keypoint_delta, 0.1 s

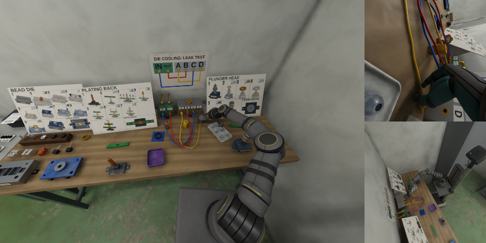R 139 648 607, -2 85 53, -100 0 -5, 11, tips 13 23 105, 13 56 105, 6 37 62. Base. Head 3 47. Camera 661, 0 74 68, 100 0 0

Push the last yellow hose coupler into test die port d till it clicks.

R491500502522501494513501502t500499499i500500500m500500500 B500500500
